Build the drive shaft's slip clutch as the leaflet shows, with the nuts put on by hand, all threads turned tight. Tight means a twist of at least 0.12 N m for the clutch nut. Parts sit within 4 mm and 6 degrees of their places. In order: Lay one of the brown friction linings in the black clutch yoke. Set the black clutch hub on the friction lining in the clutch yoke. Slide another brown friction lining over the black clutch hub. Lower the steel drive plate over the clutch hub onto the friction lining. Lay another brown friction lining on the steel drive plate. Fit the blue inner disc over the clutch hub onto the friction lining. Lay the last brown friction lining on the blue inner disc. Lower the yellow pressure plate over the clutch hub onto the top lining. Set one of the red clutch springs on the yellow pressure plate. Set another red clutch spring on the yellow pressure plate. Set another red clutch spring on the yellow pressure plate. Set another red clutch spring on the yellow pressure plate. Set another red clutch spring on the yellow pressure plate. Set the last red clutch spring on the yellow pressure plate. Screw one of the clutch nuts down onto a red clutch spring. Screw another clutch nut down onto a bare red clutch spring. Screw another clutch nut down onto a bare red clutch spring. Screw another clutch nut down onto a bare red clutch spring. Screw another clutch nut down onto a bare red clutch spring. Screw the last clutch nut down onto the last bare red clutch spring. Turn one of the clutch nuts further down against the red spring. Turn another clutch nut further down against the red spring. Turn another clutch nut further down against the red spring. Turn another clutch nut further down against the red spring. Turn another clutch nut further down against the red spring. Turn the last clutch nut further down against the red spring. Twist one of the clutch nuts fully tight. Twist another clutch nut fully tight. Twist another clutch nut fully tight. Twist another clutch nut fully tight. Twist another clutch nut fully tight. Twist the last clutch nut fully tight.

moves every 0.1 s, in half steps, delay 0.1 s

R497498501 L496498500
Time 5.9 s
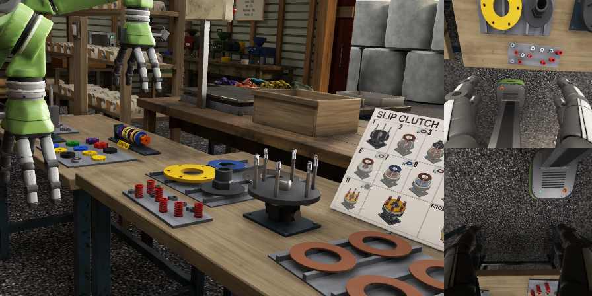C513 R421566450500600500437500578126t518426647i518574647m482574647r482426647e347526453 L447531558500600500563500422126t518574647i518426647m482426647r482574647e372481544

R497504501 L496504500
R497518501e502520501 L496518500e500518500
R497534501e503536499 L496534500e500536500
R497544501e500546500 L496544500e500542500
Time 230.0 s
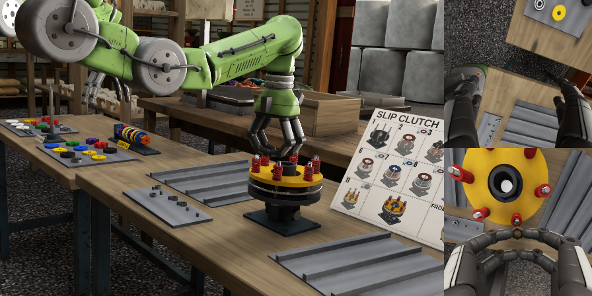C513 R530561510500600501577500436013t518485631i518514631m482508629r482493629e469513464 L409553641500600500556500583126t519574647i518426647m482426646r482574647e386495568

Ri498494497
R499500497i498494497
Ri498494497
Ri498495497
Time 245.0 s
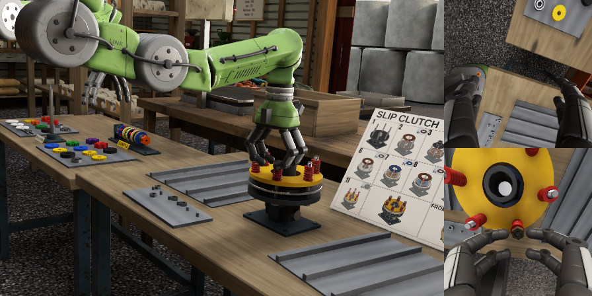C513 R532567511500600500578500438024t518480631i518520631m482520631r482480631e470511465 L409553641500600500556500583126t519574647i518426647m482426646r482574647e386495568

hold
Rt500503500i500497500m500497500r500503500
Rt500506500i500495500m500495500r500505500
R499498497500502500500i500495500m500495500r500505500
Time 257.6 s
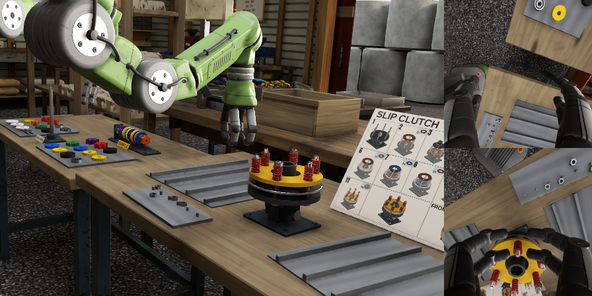C513 R507560529500600499463501593027t519478631i518522631m482521630r482479630e464522470 L409553641500600500556500583126t519574647i518426647m482426646r482574647e386495568

R441528535502414501500
R441534535499414502500
R441538535499412502500
R442542534502414501500
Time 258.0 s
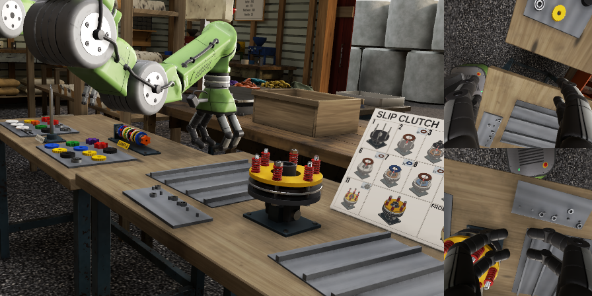C513 R494568537500600499414501550027t519478631i518522631m482521630r482479630e460524471 L409554641500600500556500583126t519574647i518426647m482426646r482574647e386495568

R442542534502414501500
R440542533502414501500
R439542534502414501500
R441542535502414501500
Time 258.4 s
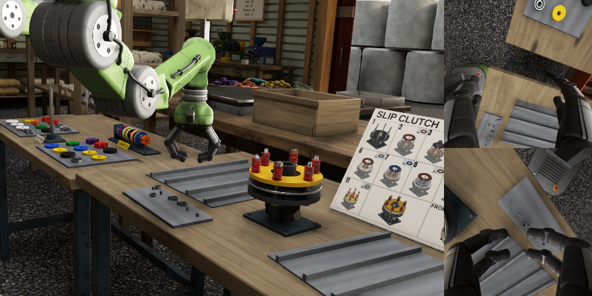C513 R481577545500600499401500487027t519478631i518522631m482521630r482479630e456526473 L409554641500600500556500583126t519574647i518426647m482426646r482574647e386495568

R441542535502414501500
R442542534502412501500
R442542534502414501500
R441542535502414501500
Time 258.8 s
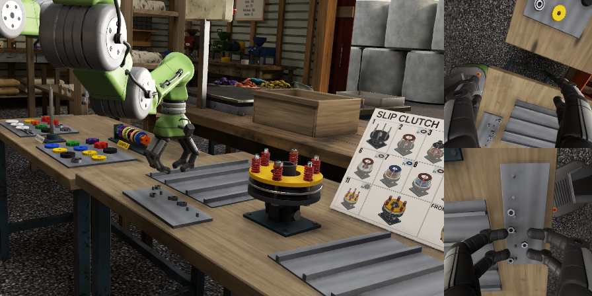C513 R468587553500600499429500429027t519478631i518522631m482521630r482479630e454527477 L409554642500600500556500583126t519574647i518426647m482426646r482574647e386495568

R441542535502414501500
R444540533502418501500
R456538525502434501500
R472534516502456501500
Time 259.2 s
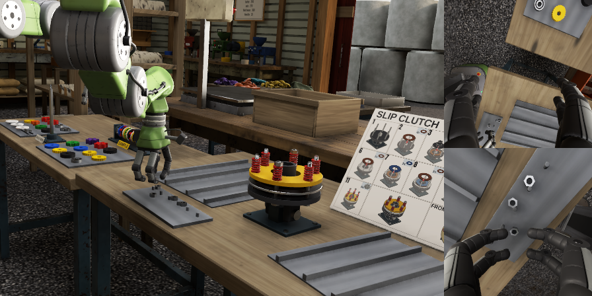C513 R456596560501600499481499402027t519478631i518522631m482521630r482479630e451527483 L409554642500600500556500583126t519574647i518426647m482426646r482574647e386495568

R487520506502478501500
hold
hold
hold
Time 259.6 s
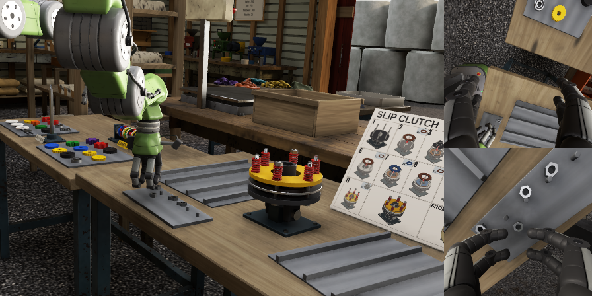C513 R455599561500600500491500400027t519478631i518522631m482521630r482479630e450527484 L409554642500600500556500583126t519574647i518426647m482426646r482574647e386495568

hold
R501498498500500500500
hold
hold
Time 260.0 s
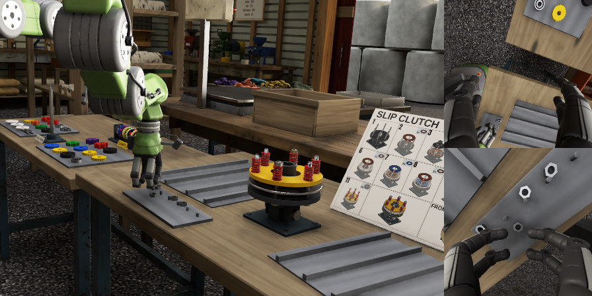C513 R455599561500600500491500400027t519478631i518522631m482521630r482479630e450527484 L409554642500600499556500583126t519574647i518426647m482426646r482574647e386495568

hold
hold
hold
R502498497
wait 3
R500516496500494500500
R499532493502490501500
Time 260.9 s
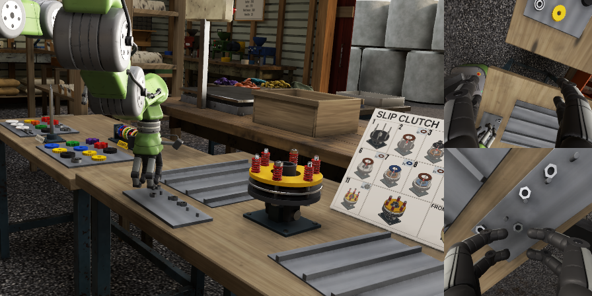C513 R455599561500600500492500400027t519478631i518522631m482521630r482479630e450527484 L409554642500600500556500583126t519574647i518426647m482426646r482574647e386495568

R499534493502490501500
R499526495
R499514497500498500500
hold
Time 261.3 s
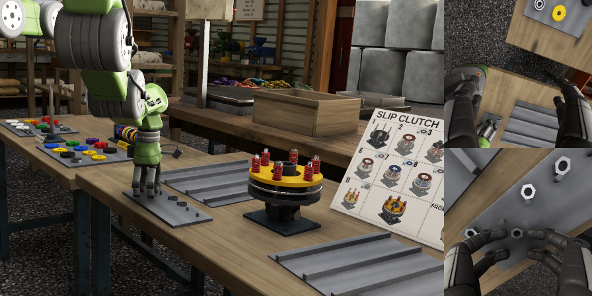C513 R455606560500600500497500400027t519478630i518522630m482521630r482479630e450529484 L409554642500600500556500583126t519574647i518426647m482426646r482574647e386495568

hold
hold
Rt500504500i500497500m500498500r500502500
Rt500506500i500495500m500496500r500504500
Rr500505500
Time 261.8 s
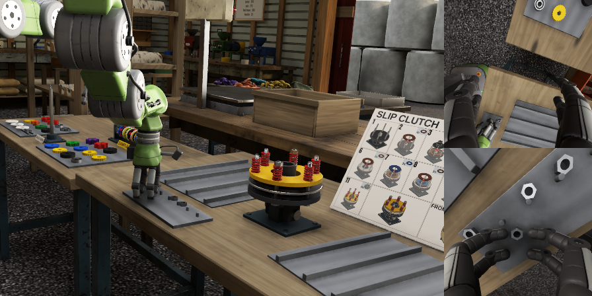C513 R455606561500600500498500400025t519480630i518521630m482520630r482480630e450529485 L409554641500600500556500583126t519574647i518426647m482426646r482574647e386495568

Ri500495500m500496500
Rt500502500i500495500m500496500r500504500
Rt500502500
Rt500505497i500490495m500490495r500511495
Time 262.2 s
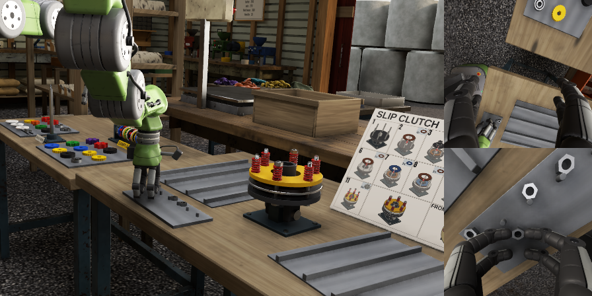C513 R455606561500600500498500400016t519484630i518516630m482515630r482484630e450529485 L409554642500600500556500583126t519574647i518426647m482426646r482574647e386495568

Rt500512492i500480487m500481487r500520487
Rt500514490i500478484m500479485r500521485
Rt500511494i500483490m500490494r500510494
Rt500509496i500486493m500494499r500506498
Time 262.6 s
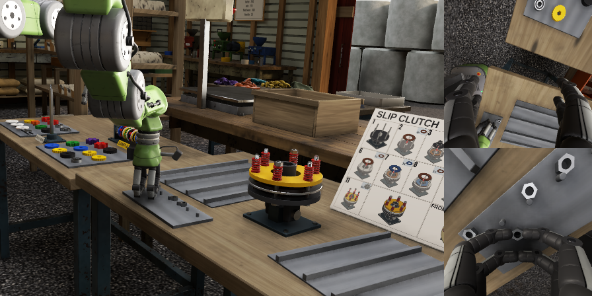C513 R455606561500600500498500400012t519486629i518514629m482506624r482494625e450529484 L409554642500600500556500583126t519574647i518426647m482426646r482574647e386495568

Rt500505499i500491497m500500502r500501502
Rt500501500i500497500m500505504r500495504
R502496497
R505474496500498500500i500496499m500503502r500497502
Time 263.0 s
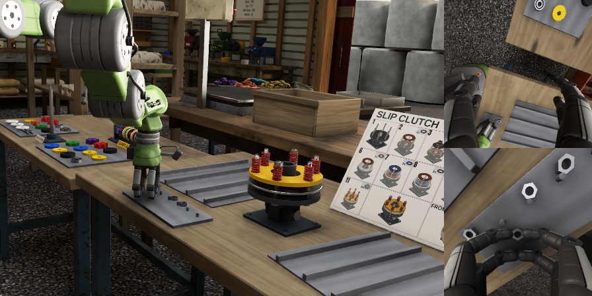C513 R455606560500600500498500400013t519486630i518514630m482508628r482492628e450529484 L409554641500600500556500583126t519574647i518426647m482426646r482574647e386495568

R512450495500494500500r500499500
R536436489502484501500
R560434479500474500500
R577436475500466500500
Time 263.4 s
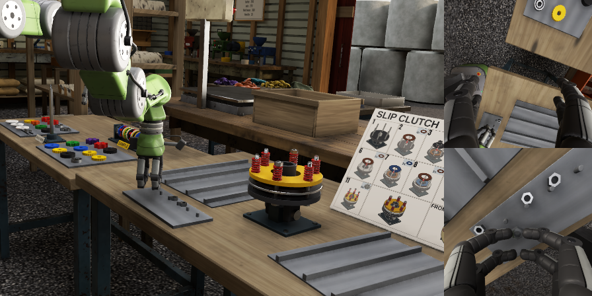C513 R460595559500600501506501400013t519485630i518514631m482510629r482490629e453526481 L409554642500600499556500583126t519574647i518426647m482426646r482574647e386495568

R584440474500464500500
R587442473498462499500
R586444475498462499500
R584444474498462499500
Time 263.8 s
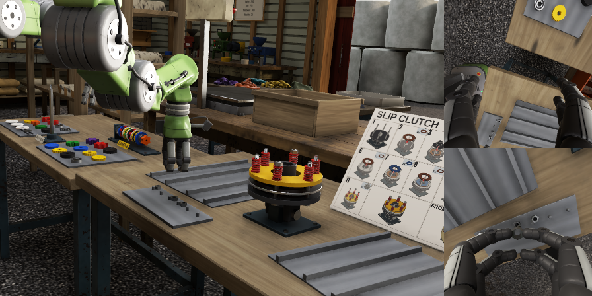C513 R478582554499600501533501406013t519485630i518514631m482510629r482490629e458522479 L409554641500600499556500583126t519574647i518426647m482426646r482574647e386495568

R585444472498462499500
R585444472498462499500
R585444472499462497500
R587448473501462498500
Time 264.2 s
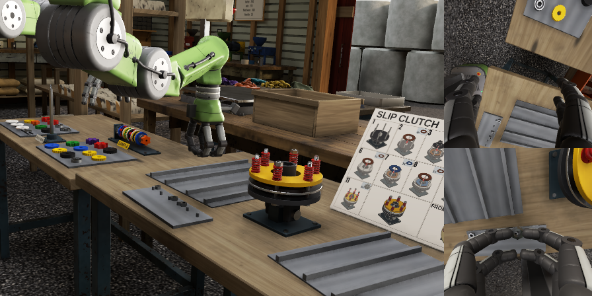C513 R496571549499600500558501418013t519485630i518514631m482510629r482490629e464515479 L409554642500600499556500583126t519574647i518426647m482426646r482574647e386495568

R590456471500460500500
R595468471498458499500
R594478473498458499500
R578488476500464500500
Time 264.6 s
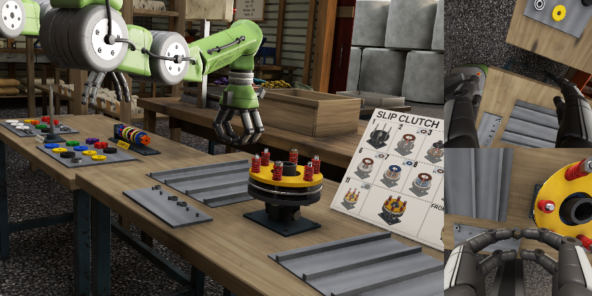C513 R517562543500600500580500440013t519485630i518514631m482510629r482490629e473508481 L409554641500600500556500583126t519574647i518426647m482426646r482574647e386495568

R558496480501472498500
R530498487
R510498494501496498500
hold
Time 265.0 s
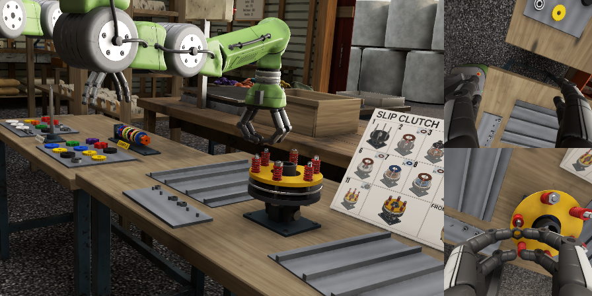C513 R527561541500600500588501453013t519485630i518514631m482510629r482490629e477506482 L409554641500600500556500583126t519574647i518426647m482426646r482574647e386495568

hold
hold
hold
hold
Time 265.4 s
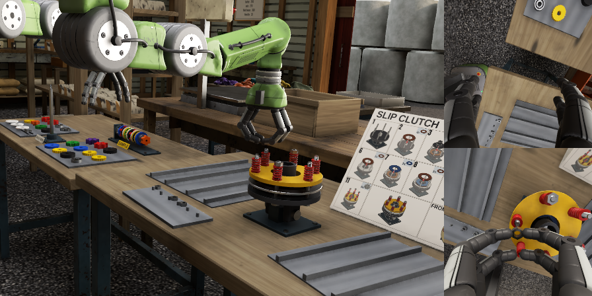C513 R527562541500600501589500454013t519485630i518514631m482510629r482490629e477506482 L409554642500600500556500583126t519574647i518426647m482426646r482574647e386495568

hold
R497498498
hold
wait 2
R500506500
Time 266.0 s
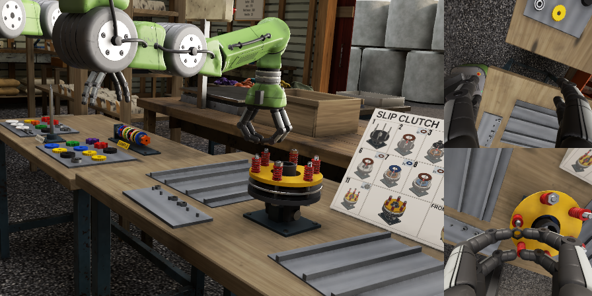C513 R527561541500600501589500453013t519485630i518514631m482510629r482490629e477506482 L409554641500600500556500583126t519574647i518426647m482426646r482574647e386495568

R502512504498500499500
R502512504
R502508504
R500508500
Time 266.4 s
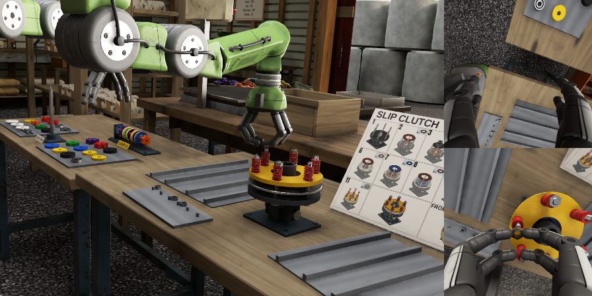C513 R528564542500600500589500453013t519485630i518514631m482510629r482490629e477507483 L409554642500600500556500583126t519574647i518426647m482426646r482574647e386495568

R498508499
R498510496
R499510497
R499510497
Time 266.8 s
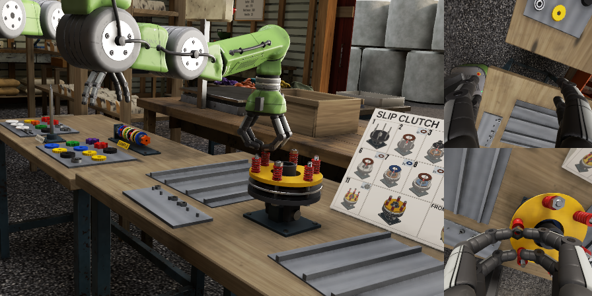C513 R528566542500600500589500454013t519485630i518514630m482510629r482490629e477508483 L409553641500600500556500583126t519574647i518426647m482426646r482574647e386495568

R499510497
R498506496499504502500
R497504498499516502500
R493502501500552500500
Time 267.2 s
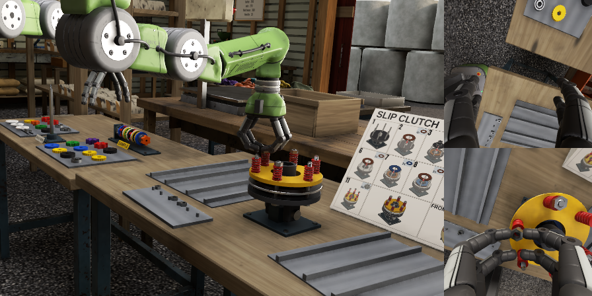C513 R527567542500600500587500451013t519485630i518514630m482510629r482490629e477508483 L409554641500600500556500583126t519574647i518426647m482426646r482574647e386495568

R488502505500588500500
R488500509500606500500
R490500513500612500500
R494500515500610500500
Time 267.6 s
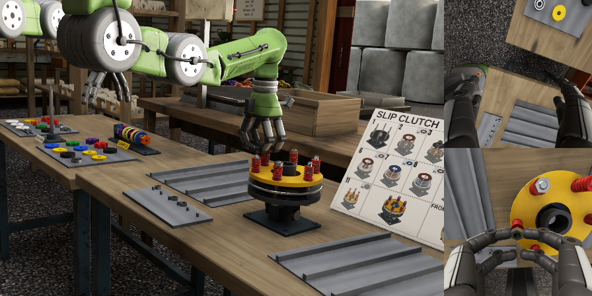C513 R526567544500600500540500408013t519485630i518514630m482510629r482490629e477512484 L409554641500600500556500583126t519574647i518426647m482426646r482574647e386495568

R497500514500610500500
R501496514501610498500
R504496514501610498500
R507498511501610498500
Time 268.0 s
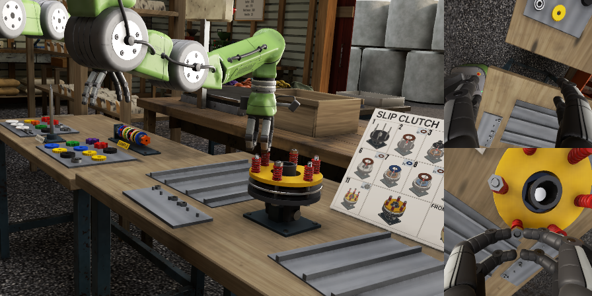C513 R526568548500600499460500408013t519485631i518514631m482510629r482490629e478514487 L409554642500600500556500583126t519574647i518426647m482426646r482574647e386495568

R510498510500610500500
R512498507500610500500e514496515
R514498503501610498500
R514498499501610498500
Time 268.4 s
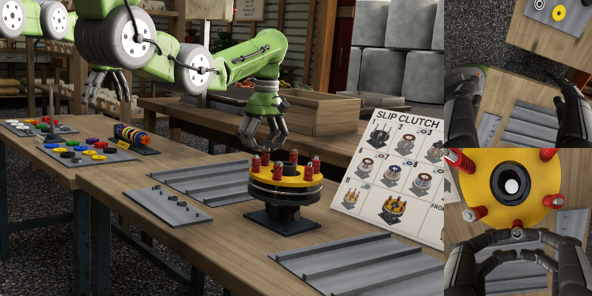C513 R528568550500600499405500467013t519484631i518514631m482510629r482490629e481515490 L409554642500600500556500583126t519574647i518426647m482426646r482574647e386495568

R514496496500610500500
R514498492500610500500
R513498489501610498500
R511498485501610498500
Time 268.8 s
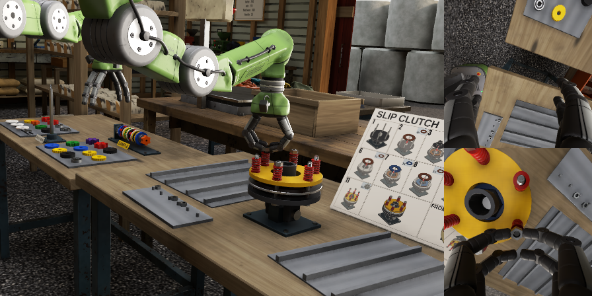C513 R532568550500600500412500547013t519484631i518514631m482510629r482490629e483517490 L409554642500600500556500583126t519574647i518426647m482426646r482574647e386495568

R507498483500610500500
R505498482500610500500
R504498481500610500500
R500498479500610500500
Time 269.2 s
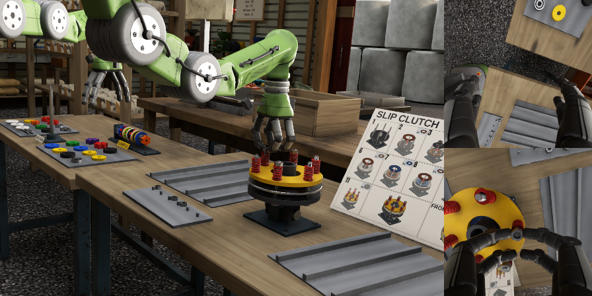C513 R534568547500600500475500597013t519484631i518514631m482510629r482490629e484520489 L409554641500600500556500583126t519574647i518426647m482426646r482574647e386495568

R496498479500610500500
R492498482501610498500
R489498482501610498500i501495497
R486498485500610500500
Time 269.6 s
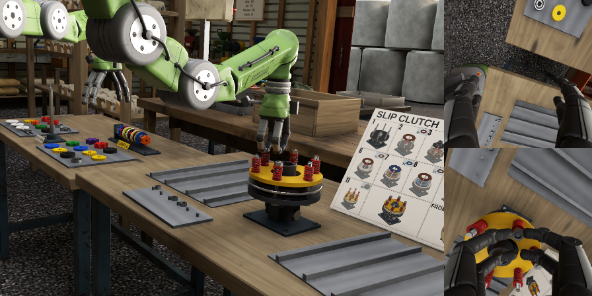C513 R533568544500600500554500584014t519485631i518515631m482510629r482490629e482524487 L409554642500600500556500583126t519574647i518426647m482426646r482574647e386495568

R486498488500602500500
R491498492500562500500i501494497
R494498494500522500500i501494497
Ri501494498
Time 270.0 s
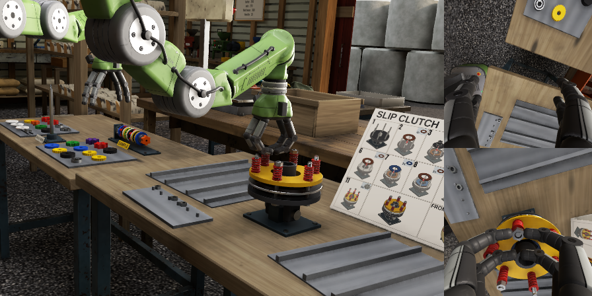C513 R531568542500600500592500540014t519485630i518515631m482510629r482490629e481525486 L409554642500600500556500583126t519574647i518426647m482426646r482574647e386495568

Ri501494497
Ri501496498
R499498497500492500500t500501500i500498499
R501498498500478500500t500499500i500501500
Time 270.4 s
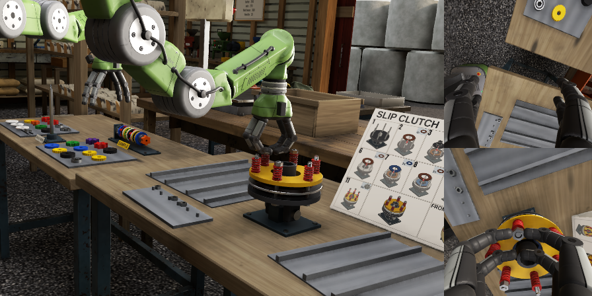C513 R531568542500600500592500540014t519485630i518516631m482510629r482490629e481525486 L409554642500600500556500583126t519574647i518426647m482426646r482574647e386495568

R506496501500442500500t500498500i500501500m500502500r500498500
R510498506500408500500t500497500i500502500m500503500r500497500
R510498510500392500500t500497500i500502500m500504500r500496500
R509498512500390500500t500496500i500504500m500506501r500493501
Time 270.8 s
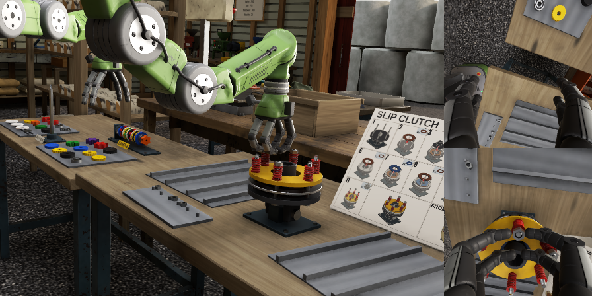C513 R533568543500600499554500584020t519483630i518518631m482513629r482488629e483523487 L409553641500600500556500583126t519574647i518426647m482426646r482574647e386495568

R504498514500390500500i500504499m500506501
R501496514500390500500i500501499m500505501r500495501
R497498514500390500500r500497501
R494498515502390501500r500498501
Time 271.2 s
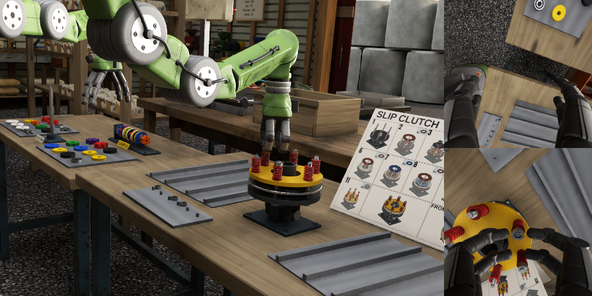C513 R534567547500600500475500597025t519480630i518521630m482518630r482482630e484520490 L409554641500600500556500583126t519574647i518426647m482426646r482574647e386495568

R491498511499390502500i500499500
R488498509500392500500t500501500
R486500508500392500500
R484500504500390500500
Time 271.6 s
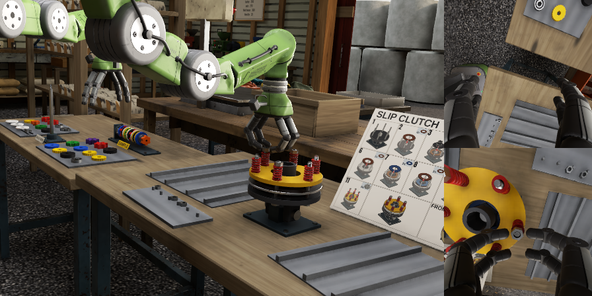C513 R532568550500600499412500548024t519480630i518520630m482519630r482481630e483517491 L409554641500600500556500583126t519574647i518426647m482426646r482574647e386495568

R483496502500390500500
R480498498500392500500
R482498495502390501500
R484498491499390502500
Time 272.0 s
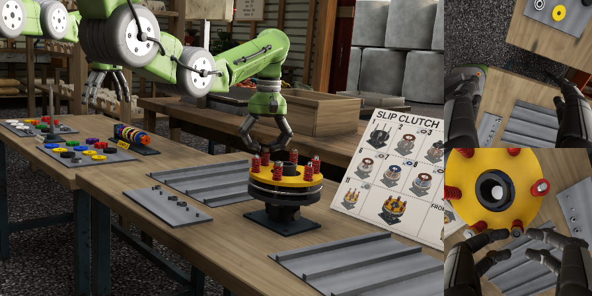C513 R528567550500600500405500467023t519480630i518520630m482519630r482481630e481516490 L409554641500600500556500583126t519574647i518426647m482426646r482574647e386495568

R486498488500390500500
R487498486500390500500
R491500483500392500500
R493498484500392500500
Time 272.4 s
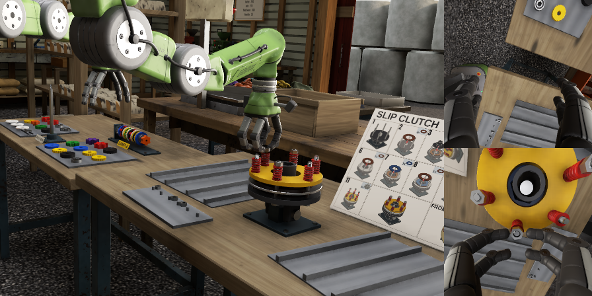C513 R526567548500600500459500409023t519481630i518520630m482519630r482481630e478515487 L409554641500600500556500583126t519574647i518426647m482426646r482574647e386495568

R496498482499390502500
R499498481499390502500
R502500480500390500500
R506500481500390500500
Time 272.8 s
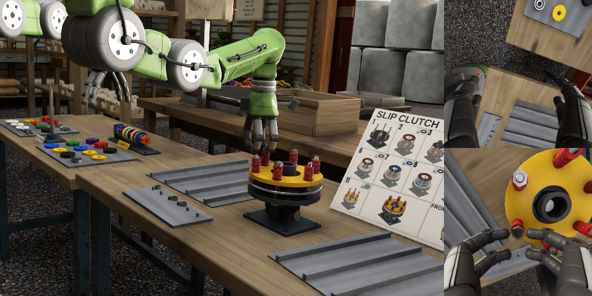C513 R526567544500600500540500408023t519481630i518520630m482519630r482481630e477513484 L409554641500600500556500583126t519574647i518426647m482426646r482574647e386495568

R509498484499392502500
R511498488500398500500
R507498492500434500500
hold
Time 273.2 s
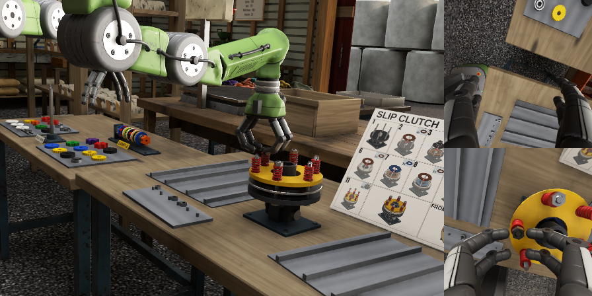C513 R528568542500600499589500454023t519481630i518520630m482519630r482481630e477510483 L409554641500600500556500583126t519574647i518426647m482426646r482574647e386495568

hold
R499498497
Rt500503500i500498500m500498500r500502500
Rt500505500i500495500m500496500r500505500
R499500497502502501500
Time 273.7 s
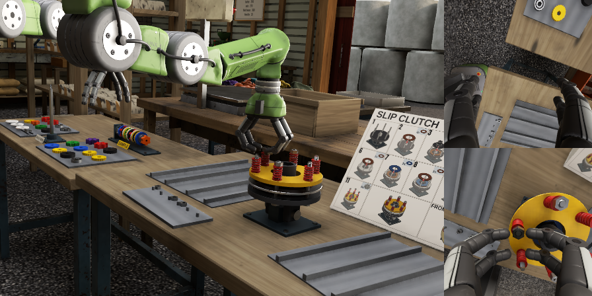C513 R528567542500600499589500455019t519483630i518518630m482518630r482482630e477510483 L409554641500600500556500583126t519574647i518426647m482426646r482574647e386495568

R498500499502508501500t500499500i500499500m500500501r500501500
R496498500500520500500t500503498i500494497m500494497r500506497
R494498503500556500500t500508495i500486492m500486492r500513492
R489498507500596500500t500513492i500480487m500480487r500519487
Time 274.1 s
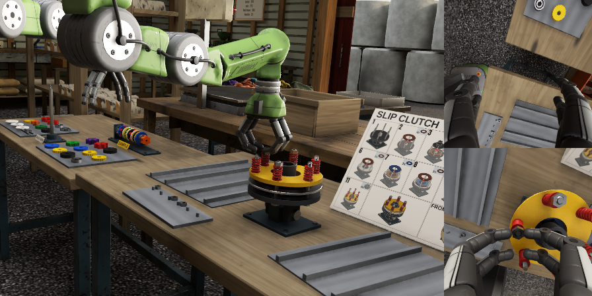C513 R527567542500600500578500437013t519486629i518515629m482511628r482489628e477511483 L409554641500600500556500583126t519574647i518426647m482426646r482574647e386495568

R489498512500614500500t500510494i500483490m500487492r500513492
R491498516499618497500t500511495i500484492m500492498r500508498
R496498516499618497500t499509496i500487494m500495499r500505499
R500498516500618500500t499506497i500490495m500498500r500502500
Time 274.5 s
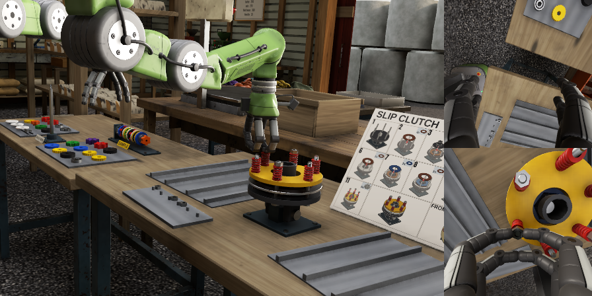C513 R525567546500600499502499400012t519486630i518514630m482506627r482494627e477514486 L409553641500600500556500583126t519574647i518426647m482426646r482574647e386495568

R504500514502618501500t500504498i500492497m500500501r500500501
R506500513501618498500t500503498i500494497m500502501r500498501
R510500510501618498500t500502499i500496498m500504502r500497502
R512500507500618500500i500497499m500504502r500496502
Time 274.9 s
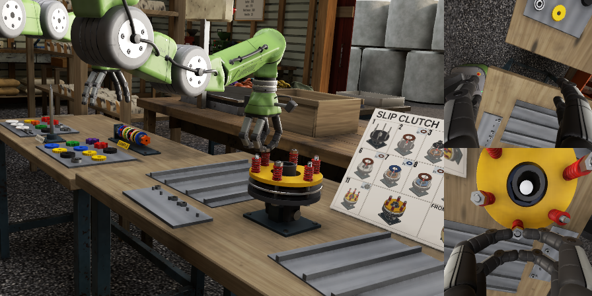C513 R527568549500600500424500435013t518486630i518514630m482508628r482492628e480516489 L409554642500600500556500583126t519574647i518426647m482426646r482574647e386495568

R514498503500618500500t500502500i500498500m500504502r500496502
R515500502500620500500
R515500497500618500500t500501500i500499500m500502501r500498501
R516500493501618498500
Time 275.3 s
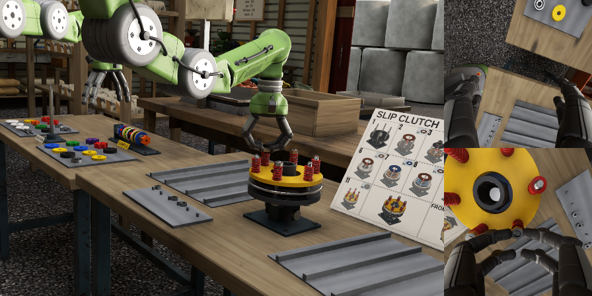C513 R531567550500600499402500518014t518485631i518515631m482512630r482488630e483517491 L409554642500600500556500583126t519574647i518426647m482426646r482574647e386495568

R514500487501620498500m500502500r500498500
R512498486501618498500
R509500484500618500500i500499499m500501500r500499500
R506498481500618500500
